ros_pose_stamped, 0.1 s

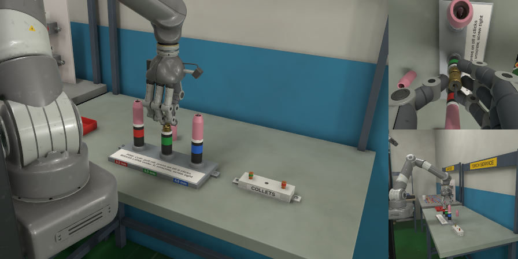R 493 113 149, 0 0 -100, -98 -21 0, 18, tips 0 -19 175, 30 14 177, 0 22 179, -30 13 177. Camera -243 -601 570, 70 58 -41, 65 -76 3
pose: {position: {x: 0.4930, y: 0.1126, z: 0.1493}, orientation: {x: 0.779, y: -0.627, z: -0.001, w: 0.001}}
gripper: {position: 0.0179}
thumb: {thumb_x: 0.0000, thumb_y: -0.0191, thumb_z: 0.1746}
index: {index_x: 0.0303, index_y: 0.0144, index_z: 0.1771}
middle: {middle_x: 0.0000, middle_y: 0.0221, middle_z: 0.1787}
ring: {ring_x: -0.0303, ring_y: 0.0126, ring_z: 0.1769}

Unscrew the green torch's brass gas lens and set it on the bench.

pose: {position: {x: 0.4932, y: 0.1139, z: 0.1492}, orientation: {x: 0.870, y: -0.493, z: -0.001, w: 0.001}}
gripper: {position: 0.0005}
thumb: {thumb_x: 0.0000, thumb_y: 0.0116, thumb_z: 0.1582}
index: {index_x: 0.0303, index_y: -0.0005, index_z: 0.1704}
middle: {middle_x: 0.0000, middle_y: -0.0008, middle_z: 0.1702}
ring: {ring_x: -0.0303, ring_y: -0.0027, ring_z: 0.1704}
